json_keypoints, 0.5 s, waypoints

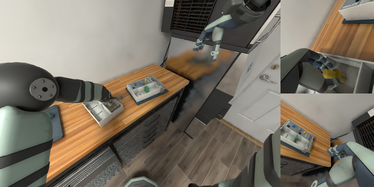R 445 -287 1457, 0 1 -100, 100 0 0, 81, tips 13 -10 103, 18 89 104, 3 90 105, -11 90 102. L 594 130 1090, 5 1 -100, -99 -16 -5, 25, tips 13 -20 104, 18 -57 106, 3 -58 106, -11 -53 102. Base. Head -8 43. Camera 137 -12 1579, 72 -10 -68, -14 -99 0
{"right": {"points": [445.4, -287.4, 1576.7, 394.9, -286.6, 1456.8, 495.5, -286.7, 1456.6], "thumb": [12.6, -10.4, 103.3], "index": [17.7, 89.0, 104.3], "middle": [3.3, 89.6, 105.3], "ring": [-10.5, 89.9, 102.2]}, "left": {"points": [588.1, 128.3, 1209.9, 571.9, 126.0, 1088.9, 616.1, 133.1, 1091.1], "thumb": [13.0, -19.9, 104.4], "index": [18.4, -57.2, 105.6], "middle": [2.8, -57.5, 105.7], "ring": [-10.7, -52.6, 102.4]}, "base": [0.0, 0.0, 0.000], "head": [-0.140, 0.752]}

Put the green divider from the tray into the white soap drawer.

{"right": {"points": [445.5, -287.4, 1576.6, 394.9, -286.6, 1456.8, 495.5, -286.7, 1456.5], "thumb": [12.5, -10.3, 103.3]}, "left": {"points": [588.1, 128.7, 1231.1, 570.2, 126.2, 1110.0, 617.6, 133.9, 1112.4], "thumb": [13.2, -18.8, 104.4], "index": [17.4, -59.4, 105.6], "middle": [2.8, -59.7, 105.7], "ring": [-10.7, -60.3, 102.4]}, "base": [-0.1, 0.0, 0.000]}
